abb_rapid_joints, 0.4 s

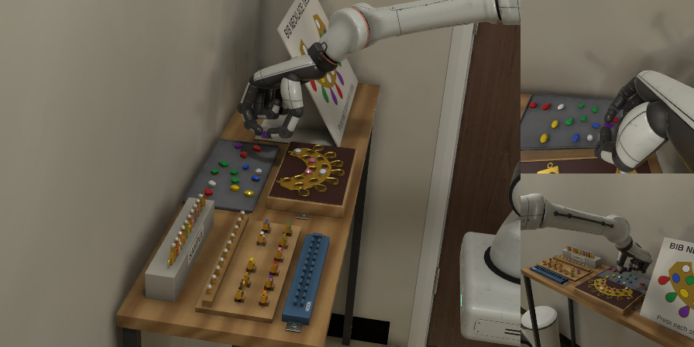R joints 10 -6 115 4 36 1, 620 -25 930, 13 30 -95, 92 -39 0, 1, tips 25 49 155, 26 80 157, 9 63 96, -14 59 85, -31 57 77. Torso joints 319. Base. Camera 338 1573 1685, 16 -87 -46, -98 -19 4
MoveAbsJ [9.8,-6.1,114.9,3.8,36.3,1.4], vmax, fine, tool0;
g_MoveTo 1.2;
Set_thumb [24.9,48.8,155.0];
Set_index [26.0,80.2,157.3];
Set_middle [9.4,62.5,95.7];
Set_ring [-14.5,58.5,85.1];
Set_little [-30.8,57.2,77.4];
Set_torso [318.7];
Set_base [0.0,0.0,0.0];

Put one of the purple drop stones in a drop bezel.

MoveAbsJ [15.4,-9.6,115.6,20.4,52.7,-39.5], vmax, fine, tool0;
g_MoveTo 0.0;
Set_thumb [25.5,52.8,153.1];
Set_index [26.7,76.8,155.2];
Set_middle [9.4,62.5,94.9];
Set_ring [-14.8,58.9,84.7];
Set_little [-29.7,57.2,75.7];
Set_base [0.1,-0.1,0.0];
